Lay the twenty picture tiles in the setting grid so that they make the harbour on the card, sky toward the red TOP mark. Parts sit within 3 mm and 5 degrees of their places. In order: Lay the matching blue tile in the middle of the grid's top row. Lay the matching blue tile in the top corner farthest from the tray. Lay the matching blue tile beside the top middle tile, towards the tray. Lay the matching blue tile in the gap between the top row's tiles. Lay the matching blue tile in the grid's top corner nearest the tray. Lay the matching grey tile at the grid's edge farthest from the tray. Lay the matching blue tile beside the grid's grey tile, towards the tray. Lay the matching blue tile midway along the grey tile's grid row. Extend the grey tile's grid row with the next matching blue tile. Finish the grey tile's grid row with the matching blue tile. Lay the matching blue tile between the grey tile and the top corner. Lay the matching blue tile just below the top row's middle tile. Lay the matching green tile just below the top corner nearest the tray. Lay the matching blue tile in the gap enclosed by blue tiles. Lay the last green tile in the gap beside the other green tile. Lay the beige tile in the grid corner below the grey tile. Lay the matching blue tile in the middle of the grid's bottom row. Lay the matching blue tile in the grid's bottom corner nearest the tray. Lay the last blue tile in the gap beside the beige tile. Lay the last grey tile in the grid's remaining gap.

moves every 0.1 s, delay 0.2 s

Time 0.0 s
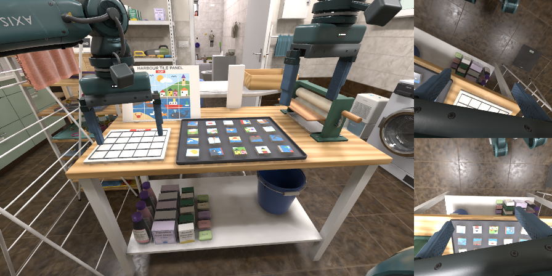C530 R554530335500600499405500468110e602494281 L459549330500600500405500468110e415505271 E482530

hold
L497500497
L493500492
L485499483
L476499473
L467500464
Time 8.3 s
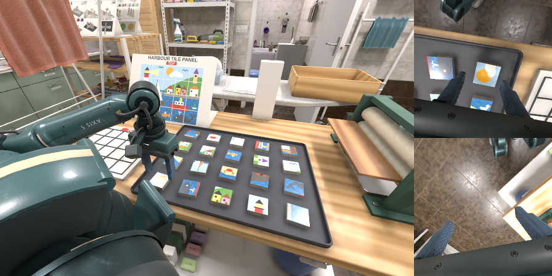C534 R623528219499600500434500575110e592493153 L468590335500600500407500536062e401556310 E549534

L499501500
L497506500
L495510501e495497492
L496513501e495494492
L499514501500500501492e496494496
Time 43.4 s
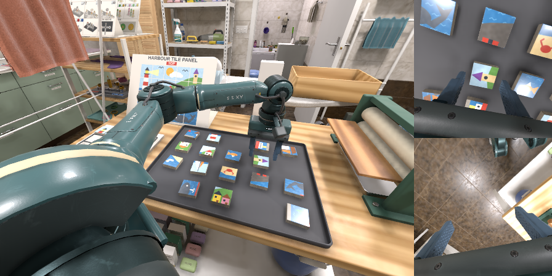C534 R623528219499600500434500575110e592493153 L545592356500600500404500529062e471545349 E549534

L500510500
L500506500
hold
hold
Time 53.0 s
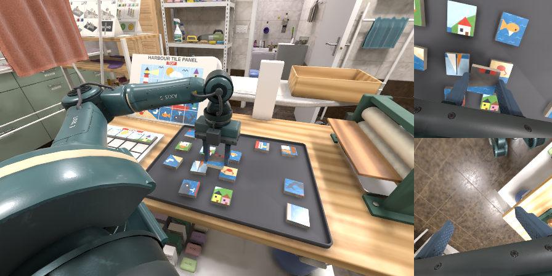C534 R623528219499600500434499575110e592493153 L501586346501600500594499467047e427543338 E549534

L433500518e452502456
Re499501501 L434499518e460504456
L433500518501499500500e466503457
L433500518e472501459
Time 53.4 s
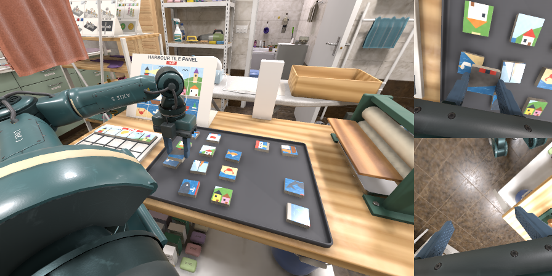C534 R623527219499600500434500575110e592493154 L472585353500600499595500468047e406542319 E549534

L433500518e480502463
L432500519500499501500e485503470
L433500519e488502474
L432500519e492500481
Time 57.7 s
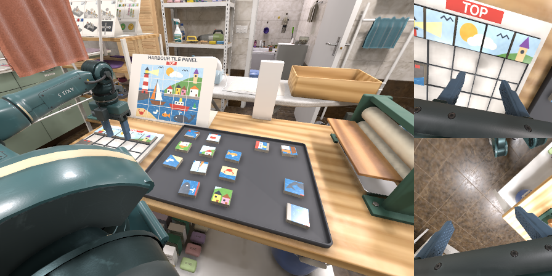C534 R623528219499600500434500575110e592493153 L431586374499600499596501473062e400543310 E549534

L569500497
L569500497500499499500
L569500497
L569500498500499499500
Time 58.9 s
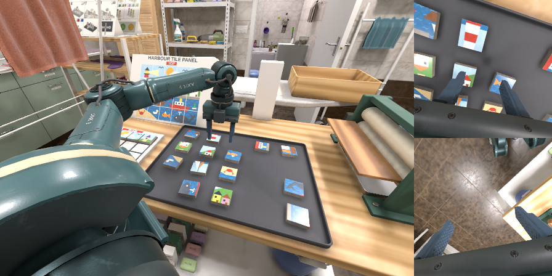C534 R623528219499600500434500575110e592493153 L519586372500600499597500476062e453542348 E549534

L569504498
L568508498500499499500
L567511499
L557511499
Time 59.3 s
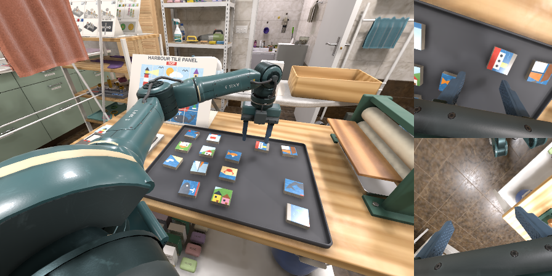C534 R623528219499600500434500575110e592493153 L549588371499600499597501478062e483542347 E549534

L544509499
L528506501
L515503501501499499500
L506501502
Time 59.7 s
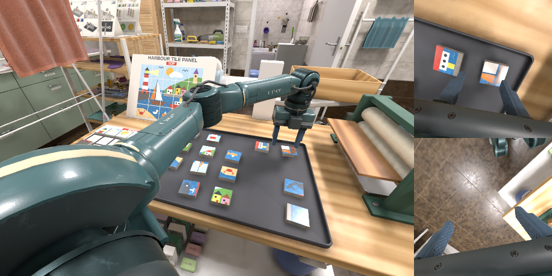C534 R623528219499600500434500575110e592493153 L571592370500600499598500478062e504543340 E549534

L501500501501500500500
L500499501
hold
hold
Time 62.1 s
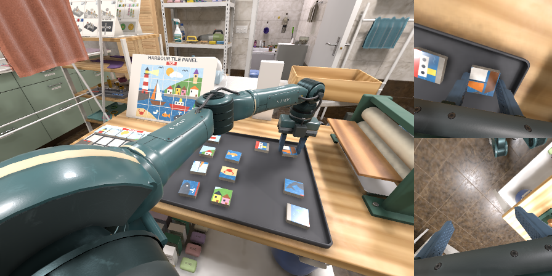C534 R623528219499600500434500575110e592493153 L573598370499600500598501478047e506545339 E549534

L497490500500501500500
L492481500500502500500
L476475500500506500500
L459476500500511500500
L444483501500515500500
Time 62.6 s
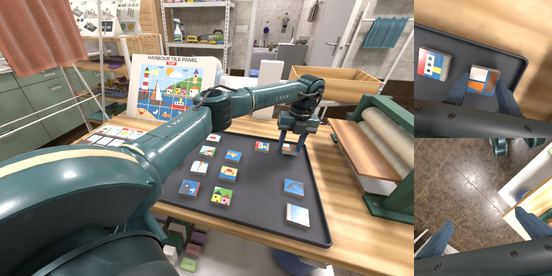C534 R623528219499600500434500575110e592493153 L571593370499600500597501476047e500543342 E549534

L437490501499517500500
L434496501499518500500
L434499501499518500500
L434500500499518501500
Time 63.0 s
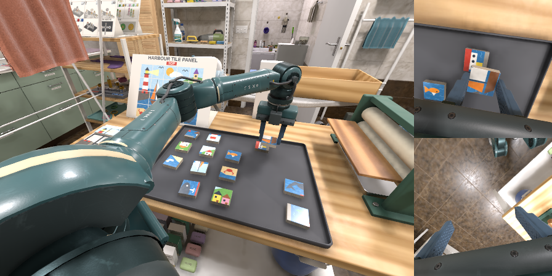C534 R623528219499600500434499575110e592493153 L547586371500600501589501455047e473542349 E549534

L435501500499518501500
L434501501500518501500
L433500501500518500500
L435500501499518500500
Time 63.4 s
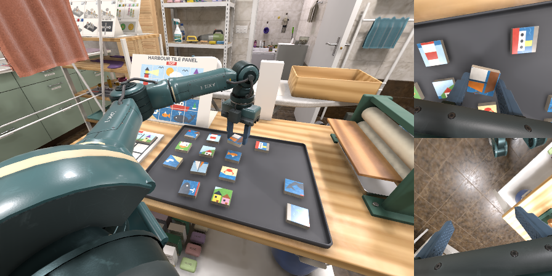C534 R623528219499600500434499575110e592493153 L519587371499600501575501433047e446543346 E549534

L435500501499518501500
L434500501500518501500
L435500501500517500500
L436500501500517500500
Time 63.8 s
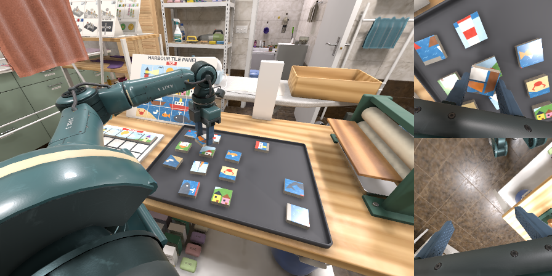C534 R623528219499600500434499575110e592493153 L491586371499600500554501416047e423543335 E549534

Re500500501 L437500501500517500500e464503465
L436500502500518500500
L436500502500518500500
L435500501500518501500
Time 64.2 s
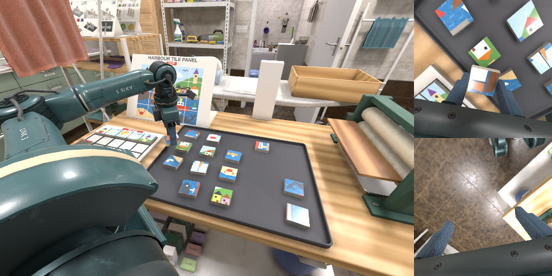C534 R623528219499600500434500575110e592493153 L464586371500600501532500405047e407543320 E549534

L435500501500517501500
L435502502500518501500e483502472
L436503502500518500500e488504475
L437505501500518500500e491503479
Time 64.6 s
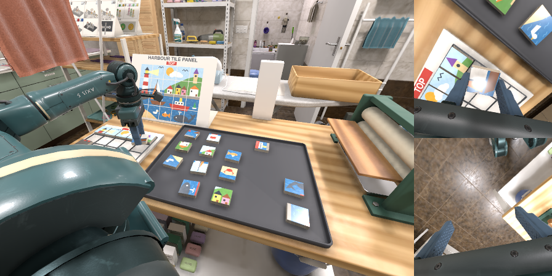C534 R623528219499600500434500575110e592493153 L436586372500600500506500400047e398543306 E549534

L437507501501517501500e492500482
L447508501501514501500e495499487
L459507501500511501500e498500494
L474504501500508501500
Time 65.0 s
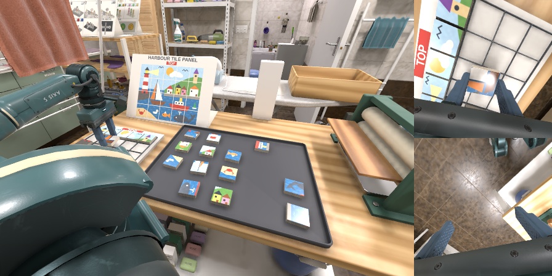C534 R623528219499600500434500575110e592493153 L409589372500600500481500402047e395544299 E549534

L486501501500505500500
L494500501
hold
hold
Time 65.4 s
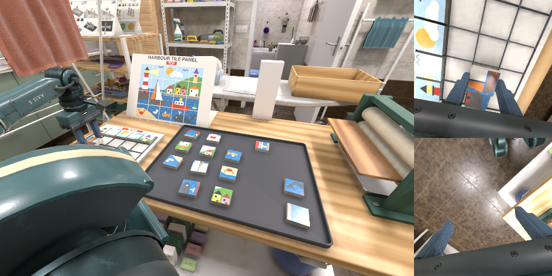C534 R623528219499600500434500575110e592493153 L399590372500600500471500404047e394544298 E549534

hold
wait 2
L501499499
hold
hold
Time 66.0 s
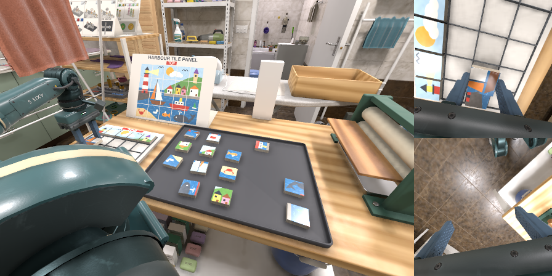C534 R623528219499600500434500575110e592493153 L399590372500600500471500404047e394544298 E549534

hold
L500505500500500501500
L500509500500500502500
L500511500
L499510500
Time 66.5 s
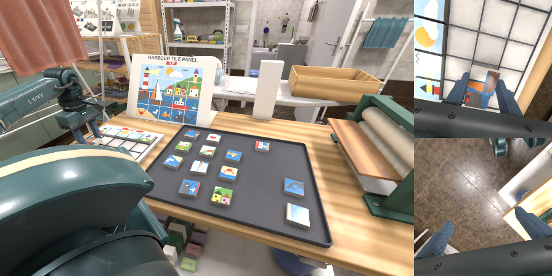C534 R623528219499600500434500575110e592493153 L399591372499600500471500404047e394544298 E549534

L500507500
L500504500500500500510
L500501500500500500507
hold
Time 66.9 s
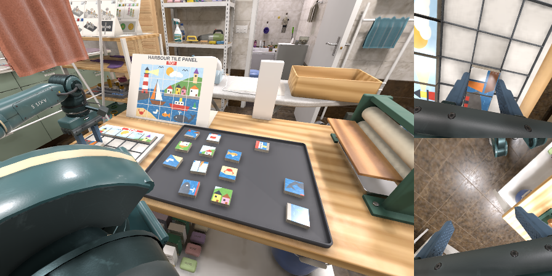C534 R623528219499600500434500575110e592493153 L399595372498600500471499404047e394544298 E549534

hold
hold
hold
L500494500
L501487500500500500508
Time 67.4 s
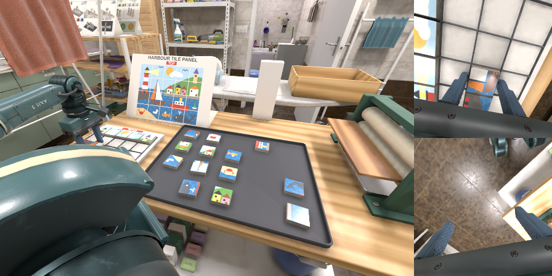C534 R623528219499600500434500575110e592493153 L399595372498600500471499404054e394544298 E549534

L506483501
L514483504e502500507
L527487508500501500500e505501512
L540491511e507500518
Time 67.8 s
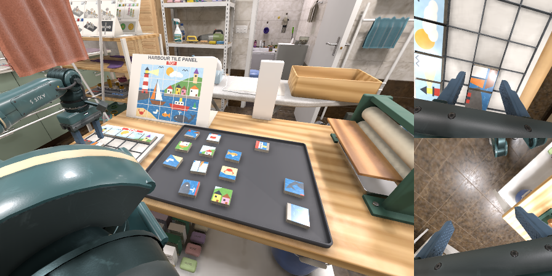C534 R623528219499600500434500575110e592493153 L402589373498600500471499404062e395543299 E549534

L551495514500502500500e511499524
L558497516e515499529
L559499517500501499500e517499531
L560500517500501499500e521500533
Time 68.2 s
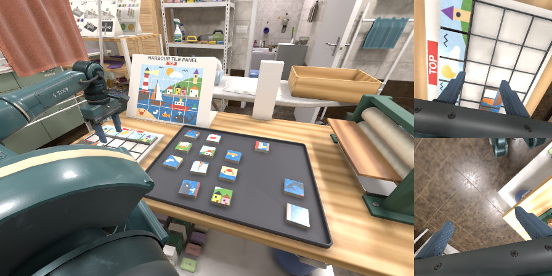C534 R623528219499600500434500575110e592493153 L422587379498600500469499405062e399543309 E549534

L560500517500502499500
L561500517
L559502516500502500500
L560504517
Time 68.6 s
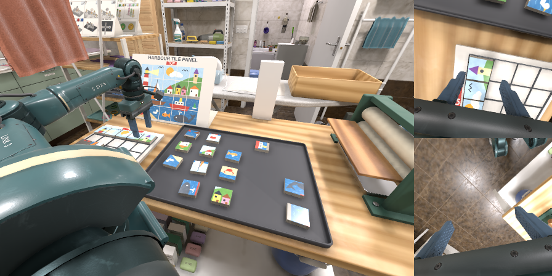C534 R623528219499600500434500575110e592493153 L447586386499600500467500406062e409543323 E549534

L559507517500502499500
L558511517
L549511514
L538509510501501500500
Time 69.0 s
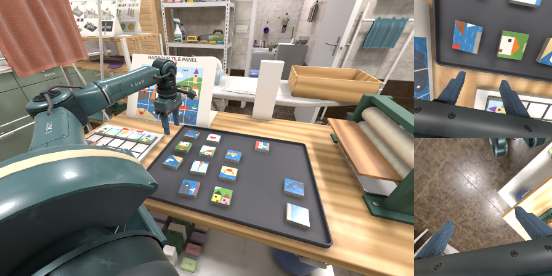C534 R623528219499600500434500575110e592493153 L470589393500600499465499406062e421543334 E549534

L525505507
L514502504
L505500502500500499500
hold
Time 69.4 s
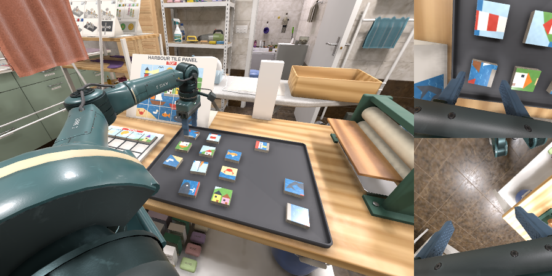C534 R623528219499600500434500575110e592493153 L485592397499600500464500407062e435544342 E549534

hold
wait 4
L499500500
hold
hold
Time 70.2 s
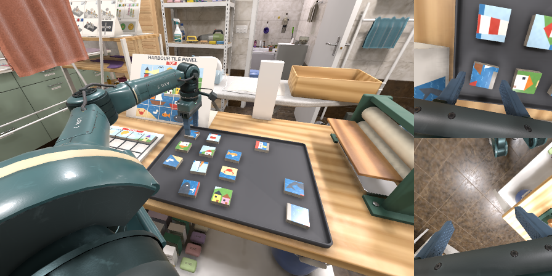C534 R623528219499600500434500575110e592493153 L485592397500600500464500407062e435544342 E549534

hold
L500506499
L499512499501500501492
L499514499
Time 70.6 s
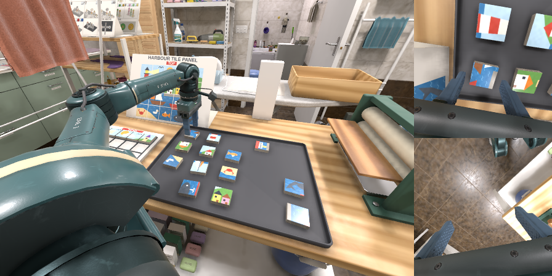C534 R623528219499600500434500575110e592493153 L485593397500600500464500407062e434544342 E549534

L500511500
L500506500
hold
hold
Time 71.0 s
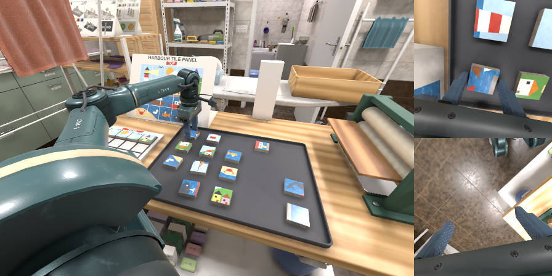C534 R623528219499600500434500575110e592493153 L485597397499600501464501407054e434545342 E549534

L500500500500500500481
hold
hold
hold
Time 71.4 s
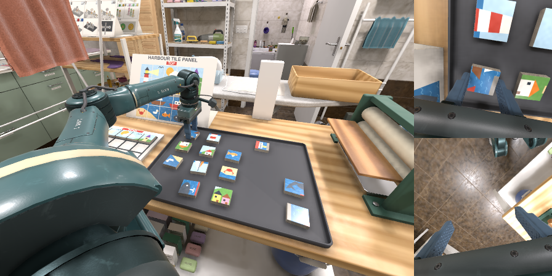C534 R623528219499600500434500575110e592493153 L485597397499600501464501407048e434545342 E549534

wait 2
L499491500500499500500
L496481498500495500500
L486476494500482499500
L474477490499468500500
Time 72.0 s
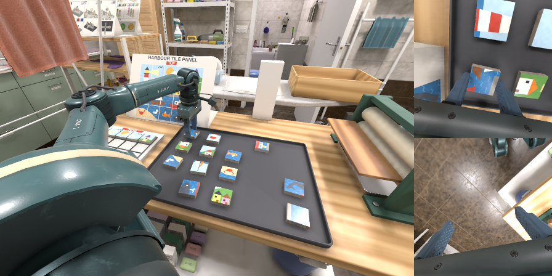C534 R623528219499600500434500575110e592493153 L484594396499600501467501406047e433545341 E549534

L465483487499457500500
L462491486499452500500
L460497485500450499500
L459499484500449500500
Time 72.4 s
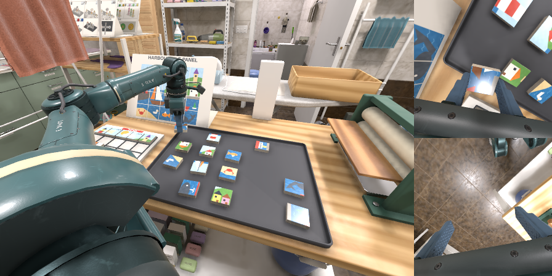C534 R623528219499600500434500575110e592493153 L471587391500600501524501403047e423543335 E549534

L460500484499449500500e472500476
L460500485499449499500e474502476
L460500485499450499500e476503475
L459499485499449500500e477501473
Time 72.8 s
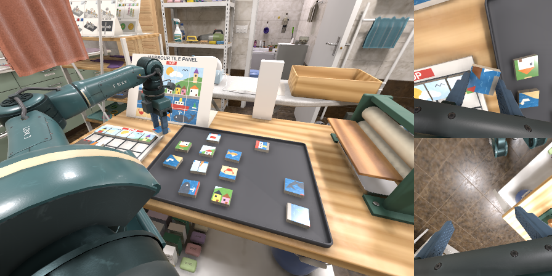C534 R623527219499600500434500575110e592493154 L454586385500600501584500445047e410542324 E549534

L461500485499450500500e480501474
L460500485499449500500e482501473
L460502485499449500500e483501473
L460503485499449500500e485501473
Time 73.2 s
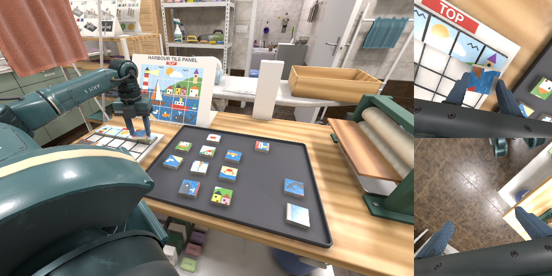C534 R623528219499600500434500575110e592493153 L436586378500600500599500517047e401543313 E549534

L461505485500450500500e486500473
L461507485500451500500e487500474
L467507487499458500500e492502479
L474506490499467500500e494501484
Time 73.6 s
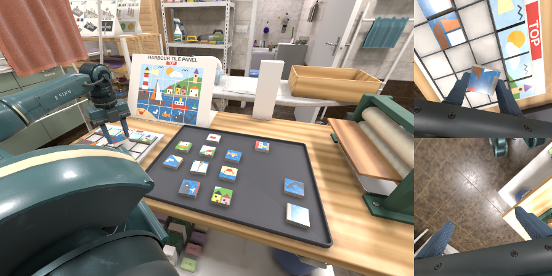C534 R623528219499600500434500575110e592493153 L419588372500600501561499579047e395544301 E549534

L484503494500479501500e497501491
L490501497500488501500
L496500499
L499500499500499500500
